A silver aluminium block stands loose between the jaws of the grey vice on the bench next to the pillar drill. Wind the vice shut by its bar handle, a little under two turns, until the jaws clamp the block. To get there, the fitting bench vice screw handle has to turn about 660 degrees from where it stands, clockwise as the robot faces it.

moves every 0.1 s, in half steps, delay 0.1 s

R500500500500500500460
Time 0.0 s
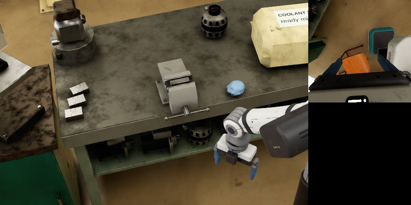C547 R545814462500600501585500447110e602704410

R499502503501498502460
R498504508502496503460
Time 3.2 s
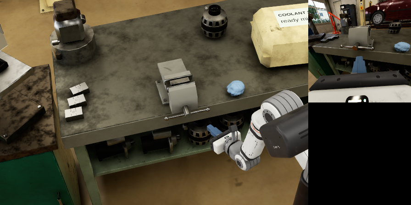C547 R530851540448521583585500553000e575751467

hold
hold
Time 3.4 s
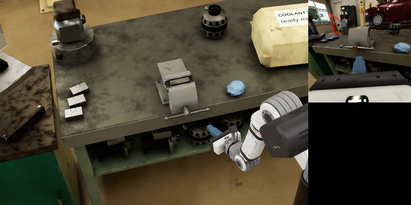C547 R529852540448520583585499553000e575752467

hold
R496498509
R492496521
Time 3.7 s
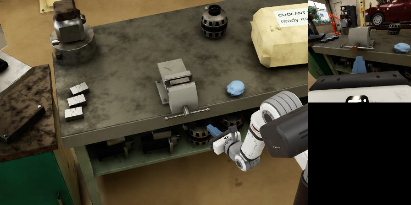C547 R529852540448520583585499553000e575752467

R486492542504504502500
R481486559509508506500
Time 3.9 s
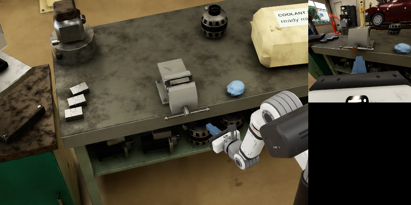C547 R529851542448520583585499553000e575752468

R476482574515514509500
R478482581520518509500
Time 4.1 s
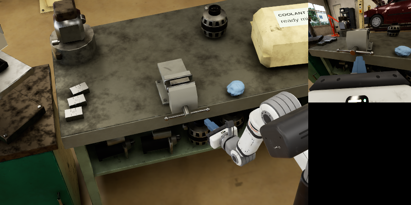C547 R527850549450516585586500551000e575754469

R481486574520516509500
R484492560515514509500
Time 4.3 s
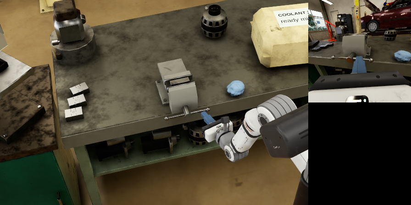C547 R524848559456506590590499544000e572763471

R490504544
R495514529
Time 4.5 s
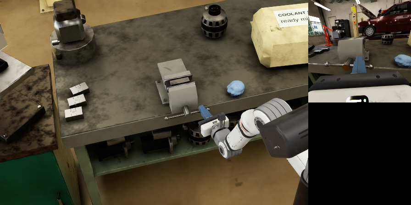C547 R522847565460501592592500540000e571767473

R503520519
R506528510
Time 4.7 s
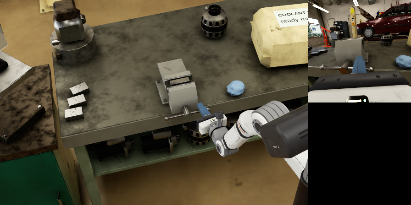C547 R522849568461500592592500539000e571770474

R507532503
R504538500
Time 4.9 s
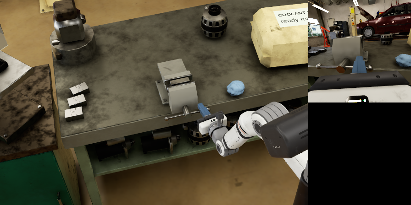C547 R523852569461500592592500539000e571773475

R497550499
R486564497
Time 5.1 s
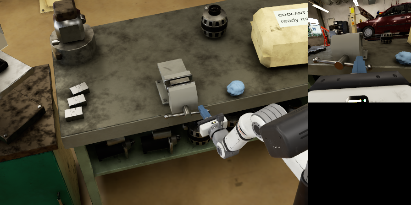C547 R523855569460500592592500540000e571775476

R470566493500496500500
R453562490500492500500
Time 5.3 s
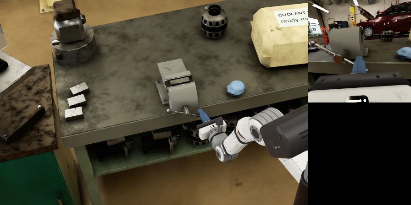C547 R521863569460500592592500540000e568784476

R438548485499492498500
R426530481499490498500
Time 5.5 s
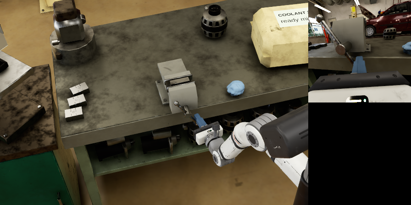C547 R515869568458500591591500542000e565790476

R421506479500490500500
R423488480500490500500
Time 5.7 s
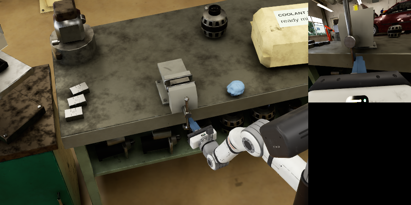C547 R509871567455500589589500545000e564792475

R429466481500490500500
R438448485500490500500
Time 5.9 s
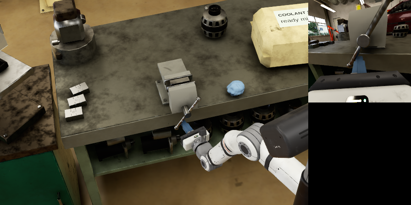C547 R500870564452500588588500548000e559792472

R456434490
R473426496500496500500
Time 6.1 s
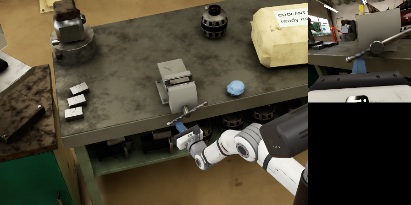C547 R494864563449500586586500551000e558787470

R493420500500498500500
R512420504500502500500
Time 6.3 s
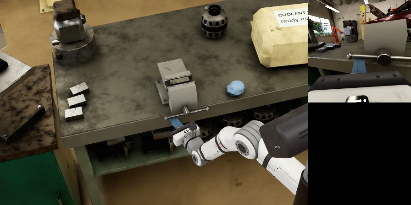C547 R492856563448500586586500552000e559780469

R534426509502504499500
R552438514502506499500
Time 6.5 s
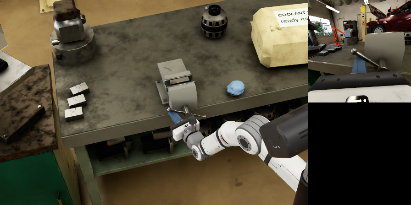C547 R494848563449500586586500551000e561773468

R567458519500508500500
R572476520500510500500
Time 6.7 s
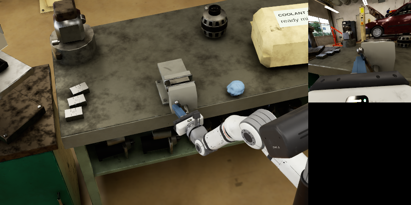C547 R498843564451500587587499549000e563770468

R575498521500510500500
R575514521501510502500
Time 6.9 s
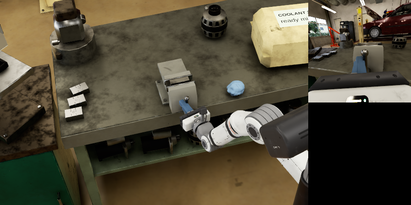C547 R508840567454500589589500546000e568765470

R568538518500510500500
R558556513500510500500
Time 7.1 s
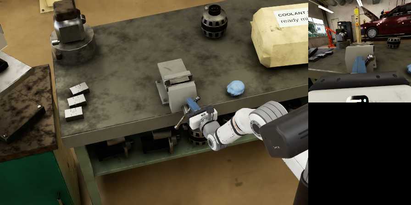C547 R515842569457500590590500543000e570767472

R541568509
R523574507500504500500
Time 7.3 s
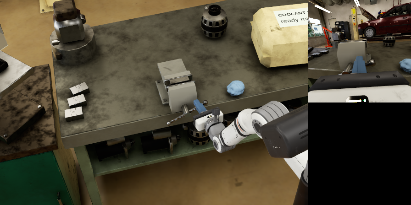C547 R521849570460500592592500540000e571772475

R501578502500500500500
R481578496
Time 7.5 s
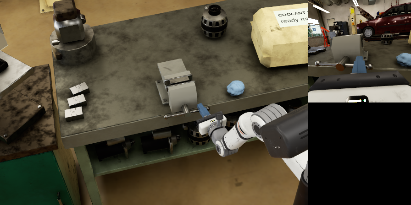C547 R522856571461500592592500539000e570779476

R461570491499496498500
R446558487499492498500
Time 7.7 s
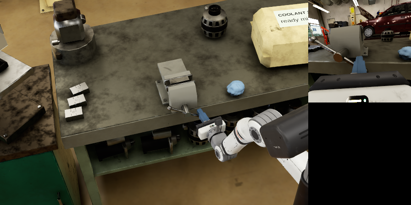C547 R521862571460499592592500540000e569783477

R432540482500490500500
R423522480500490500500
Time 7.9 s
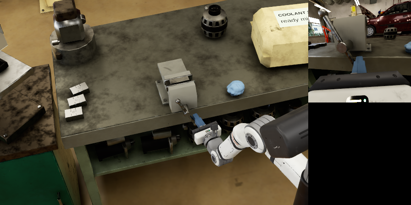C547 R514870569457500590590500543000e565792476

R421498479499490498500
R423480480499488498500
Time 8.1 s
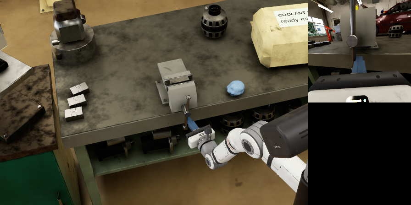C547 R506871567454499589589500546000e562794473

R431458485500490500500
R445442488500492500500
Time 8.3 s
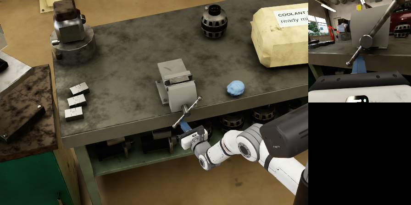C547 R500870566452500588588500548000e560793472

R461428491
R481422496
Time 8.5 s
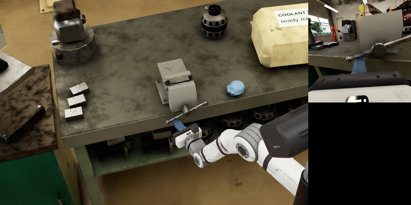C547 R493862564449500586586500551000e558787470

R501420502
R520424506500502500500
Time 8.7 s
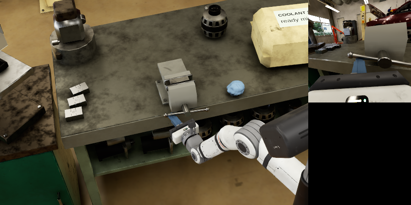C547 R492856564449500586586500551000e558783469

R541432512500504500500
R556444517500508500500
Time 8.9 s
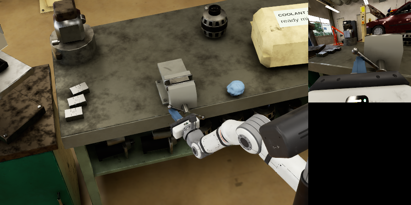C547 R494847565450500586586500550000e562772468

R569464520500510500500
R575482521501510502500
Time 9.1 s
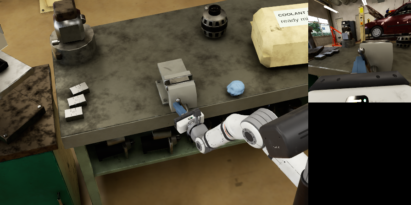C547 R501841566452500588588500548000e565767469

R578506522501510502500
R574522519500510500500
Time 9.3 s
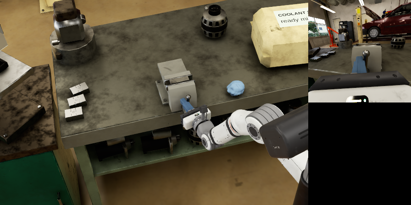C547 R509840568455500589589500545000e568766471

R565544516500510500500
R552558514500508500500
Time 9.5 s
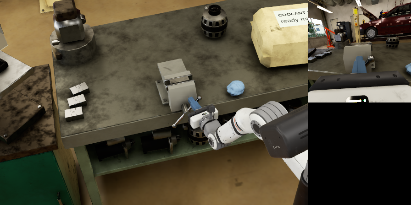C547 R516843570458500591591500542000e570768473

R533574510
R515576505
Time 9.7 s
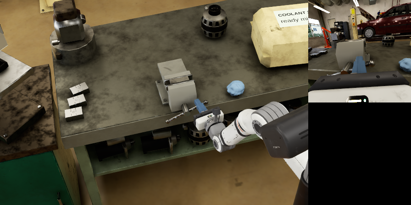C547 R521850572461500592592500539000e571774475

R497574499
R485564495
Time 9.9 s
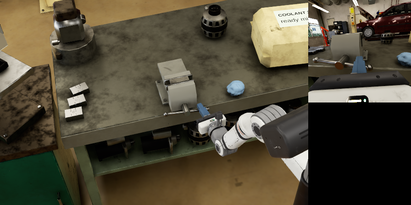C547 R522858572461500592592500539000e570780477

R480550494499498498500
R480534494499496498500
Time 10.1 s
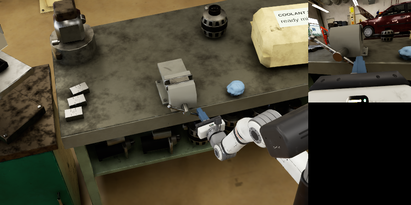C547 R520864572461500592592500539000e569786477

R481522493
R482516495500498500500
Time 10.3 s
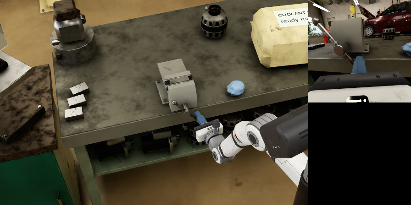C547 R518867572460500591591500540000e568788477

R484514494500498500500
R487512494
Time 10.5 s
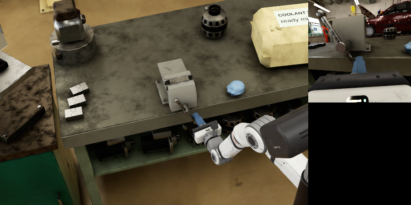C547 R517868571459499591591500541000e567789477

R491510496499498498500
hold
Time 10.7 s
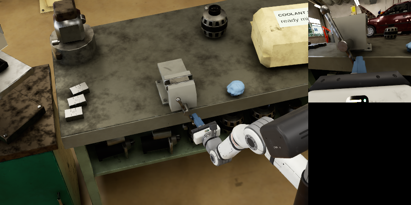C547 R516868571459499591591500541000e567790477

hold
R501504497
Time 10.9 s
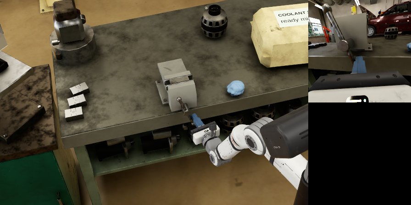C547 R516869571459499591591500541000e567790477

R507500496
R515496486
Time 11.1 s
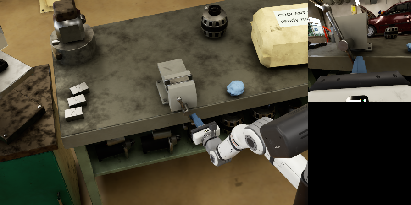C547 R516869571459500591591500541000e567790477

R521490477500500500540
R524490463500500500540
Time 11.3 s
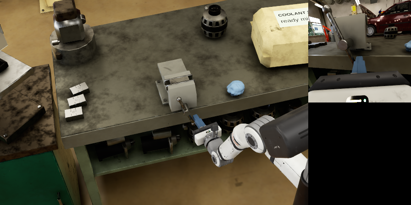C547 R518868568459500591591500541000e567787477

R527496452500500500540
R527498445500500500540
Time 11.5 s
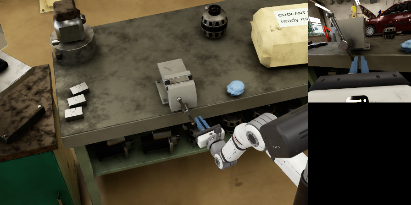C547 R521868565458500591591500542012e568785476

R528498444500500500540
R527498445500500500540
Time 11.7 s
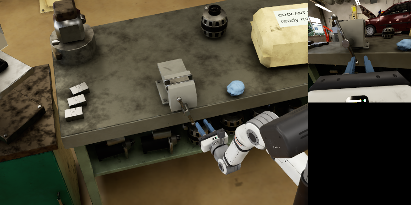C547 R524867557458500591591500542034e567781475

R525498446500500500540
R522500456500500500540
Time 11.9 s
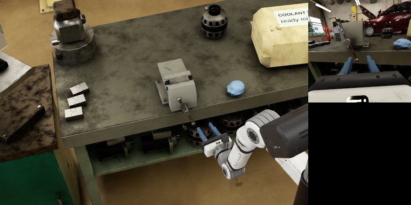C547 R527867551458501591591500542052e567778474

R516498466501500502540
R511500476500500500540
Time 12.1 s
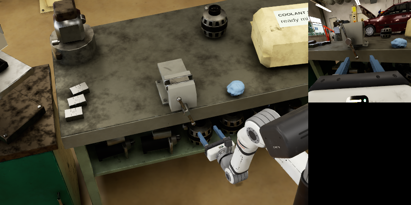C547 R529867547458500591591500542070e567777474

R506500484500500500540
hold
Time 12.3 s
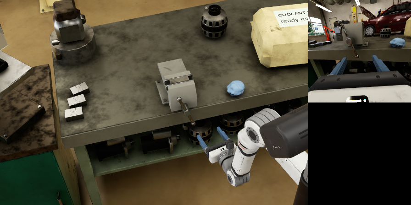C547 R530867545458500591591500542088e567777474

hold
hold
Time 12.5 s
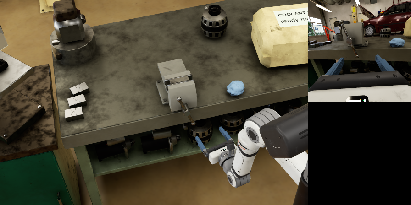C547 R530867545458500591591500542106e567777474

hold
hold
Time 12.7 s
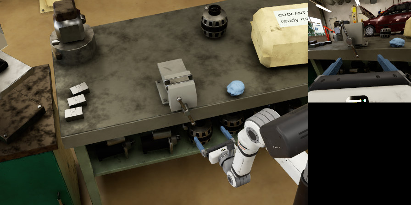C547 R530867545458500591591500542110e567777474

hold
hold
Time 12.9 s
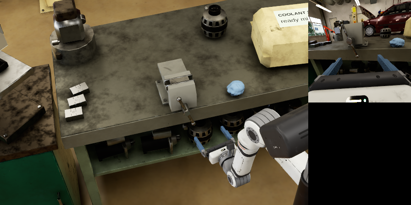C547 R530867545458500591591500542110e567777474

hold
hold
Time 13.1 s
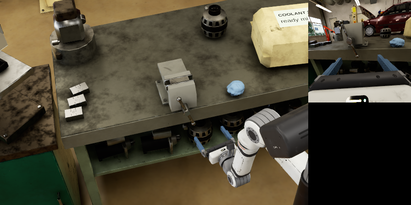C547 R530867545458500591591500542110e567777474

hold
hold
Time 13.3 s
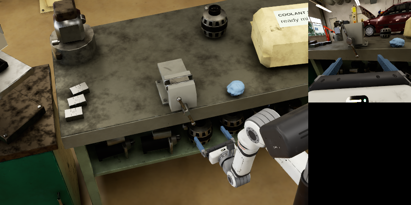C547 R530867545458500591591500542110e567777474

done
